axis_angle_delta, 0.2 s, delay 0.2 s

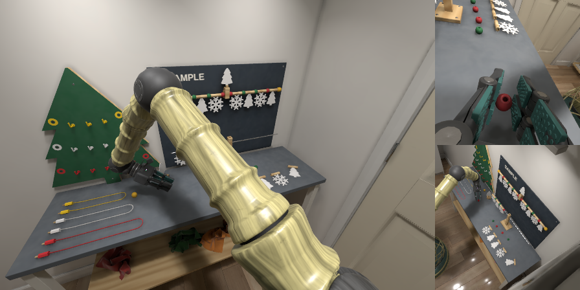R 727 -271 81, -56 -63 -53, -75 66 0, 22. Base. Head -41 31. Camera 119 -59 652, 65 -56 -51, -65 -76 0

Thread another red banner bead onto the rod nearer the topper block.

position: 1.4 -1.1 2.1; rotation: 0.59 -0.70 0.40 17.2; gripper: 1.9
base: 0.0 0.0 0.0
head: 0.1 0.0
